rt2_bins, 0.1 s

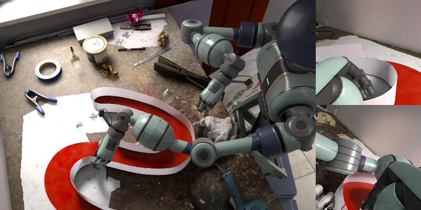R 367 104 1108, 18 16 -97, 69 68 25, 0, tips 21 44 80, 18 48 125, 6 43 75, -10 40 67. L 802 240 998, 52 2 -85, -12 -99 -10, 21, tips 16 -29 124, 23 -65 125, 6 -65 125, -10 -41 65. Camera 566 769 2206, -1 -54 -84, -100 2 0

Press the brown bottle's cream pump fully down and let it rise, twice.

0 128 128 126 128 128 128 255 128 128 128 128 128 128 128 128 128 128 128 128 128 128 128 128 128 128 217 128 127 128 128 129 128 128 129 128 128 128 128
